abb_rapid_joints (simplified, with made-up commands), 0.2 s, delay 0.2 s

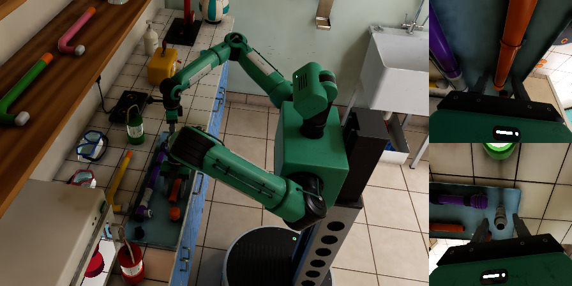R joints 112 44 -112 103 -77 80 -138, 586 -225 965, 0 0 -100, 23 -97 0, 55. L joints 123 3 -134 103 115 -72 166, 516 78 905, 1 42 -91, -100 2 0, 52. Torso joints 570. Camera 305 950 2022, 6 -72 -69, -99 -12 5
T_ROB_R: MoveAbsJ [111.5,43.7,-111.9,102.8,-76.5,79.9,-138.5], v10, fine, tool0;
T_ROB_R: g_MoveTo 54.8;
T_ROB_L: MoveAbsJ [123.1,2.8,-134.2,103.0,115.3,-71.7,166.3], v10, fine, tool0;
T_ROB_L: g_MoveTo 52.0;
Set_torso [569.9];

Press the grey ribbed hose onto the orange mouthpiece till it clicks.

T_ROB_R: MoveAbsJ [111.1,43.5,-113.1,103.0,-77.1,78.5,-138.3], v30, fine, tool0;
T_ROB_L: MoveAbsJ [122.9,2.7,-134.3,103.0,115.2,-71.5,166.5], v10, fine, tool0;
